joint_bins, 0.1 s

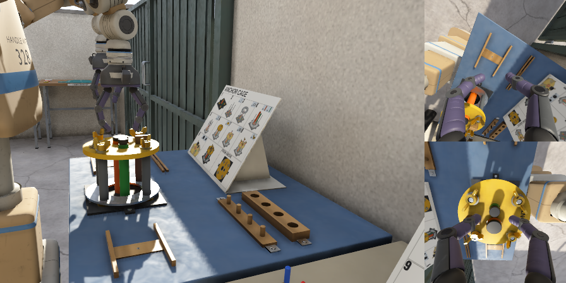R joints 122 -7 -111 105 -58 24 25, 298 -24 196, 0 0 -100, -100 3 0, 51, tips 0 -34 146, 0 33 147. L joints 131 45 -121 131 -71 20 21, 306 294 222, 0 -1 -100, 87 49 0, 37, tips 0 27 146, 0 -27 147. Torso joints 548. Base. Camera 163 -864 367, 40 88 -24, 91 -41 3

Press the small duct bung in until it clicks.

128 128 128 128 128 128 128 105 128 128 128 128 128 128 128 128 128 128 128 128 129 74 128 128 128 128 128 128 128 128 128 128
